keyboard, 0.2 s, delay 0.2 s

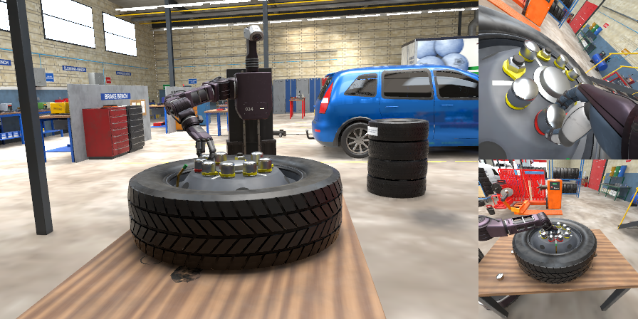R -126 221 1339, 1 100 -1, 73 -1 -68, 36, tips 11 15 104, 19 64 105, 6 63 105, -9 36 48, -19 35 43. Base. Camera 463, -1 17 99, 100 3 0

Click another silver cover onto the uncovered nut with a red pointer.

> r8 x14
